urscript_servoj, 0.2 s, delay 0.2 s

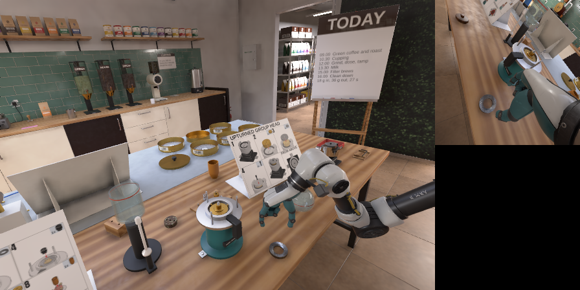R joints 38 25 117 19 -107 24, 538 -341 903, 3 6 -100, 96 -27 2, 46, tips 15 5 124, 15 88 125, 6 44 74, -10 40 66, -21 39 60. Torso joints 221. Base. Camera 773 120 1380, -14 -92 -37, -98 18 -7
servoj([0.6664, 0.4397, 2.0399, 0.3333, -1.8732, 0.4167])
rq_move(133)
set_thumb([0.015, 0.005, 0.124])
set_index([0.015, 0.088, 0.125])
set_middle([0.006, 0.044, 0.074])
set_ring([-0.010, 0.040, 0.066])
set_little([-0.021, 0.039, 0.060])
set_torso([0.221])
set_base([0.000, 0.000, 0.0000])

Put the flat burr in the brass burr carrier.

servoj([0.5707, 0.4072, 2.0501, 0.2840, -1.8143, 0.3256])
set_thumb([0.015, 0.004, 0.124])
set_index([0.015, 0.089, 0.125])
set_base([0.000, 0.000, -0.0002])
